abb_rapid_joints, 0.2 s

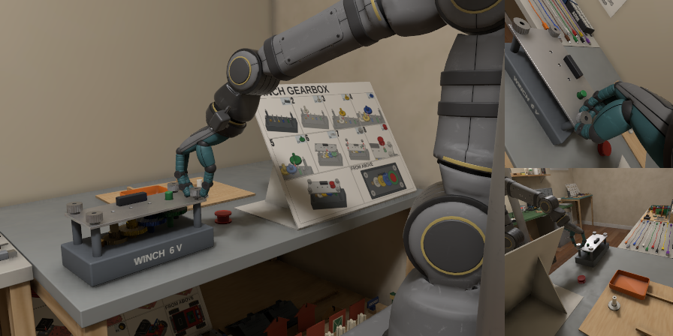R joints -24 -10 -13 121 2 32 -7, 444 93 101, -1 -1 -100, 96 28 -1, 15, tips 13 26 104, 20 53 105, 5 53 105. Torso joints 387. Base. Camera -160 508 290, 73 -65 -20, -67 -75 -1
MoveAbsJ [-24.0,-9.9,-12.8,121.0,2.1,32.5,-7.3], vmax, fine, tool0;
g_MoveTo 14.7;
Set_thumb [13.1,25.8,103.8];
Set_index [20.3,53.2,105.5];
Set_middle [4.9,53.1,105.4];
Set_torso [387.3];
Set_base [0.0,0.0,0.0];

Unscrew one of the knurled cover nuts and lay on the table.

MoveAbsJ [-31.3,-3.6,-29.2,114.5,33.7,46.4,-64.7], vmax, fine, tool0;
g_MoveTo 0.0;
Set_thumb [14.2,38.7,99.7];
Set_index [19.1,44.6,102.8];
Set_middle [5.1,44.3,102.4];
Set_base [-0.1,0.1,0.0];
